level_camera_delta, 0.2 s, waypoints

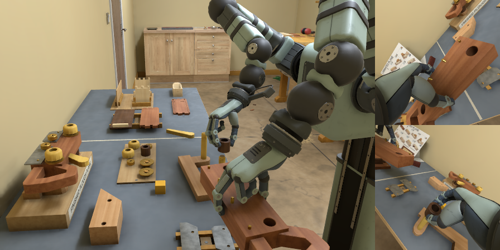R 97 351 759, 3 92 -40, -95 -10 -31, 25, tips 13 21 104, 20 58 105, 6 59 105, -8 36 47. L 96 330 466, -1 100 -1, 96 1 28, 66, tips 14 -1 104, 19 -80 105, 6 -80 105, -9 -36 47. Base. Camera 1357, 0 37 93, 100 0 0

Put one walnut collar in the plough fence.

R500503499500500500485t501515496i499492498m500492497r500500500 L500499500500500500485t502461493i499520500m500519498r500500500 B500500500
